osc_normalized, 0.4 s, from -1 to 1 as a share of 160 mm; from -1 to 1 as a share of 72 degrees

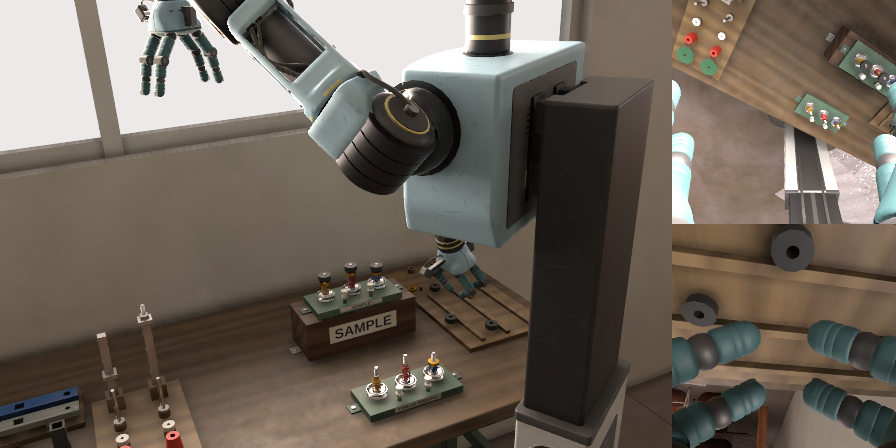R 234 -328 80, -11 -28 -96, 93 -36 0, 21, tips 19 -19 109, 19 19 109, -19 18 109, -19 -18 109. L 559 115 606, 0 0 -100, 0 -100 0, 112, tips 19 66 131, 19 -66 131, -19 -66 131, -19 66 131. Base. Camera -323 847 777, 57 -73 -37, -80 -59 -5

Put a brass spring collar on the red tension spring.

[0.107, -0.466, -0.069, -0.011, 0.013, -0.090, 0.61, 0.000, 0.000, 0.000, 0.000, 0.000, 0.000, 0.000, 0.000, 0.000, 0.000, 0.000, 0.000, 0.000, 0.000, 0.000, 0.000, 0.000, 0.000, -1.00, 0.000, 0.000, 0.000, 0.000, 0.000, 0.000, 0.000, 0.000, 0.000, 0.000, 0.000, 0.000, 0.000, 0.000, 0.000]
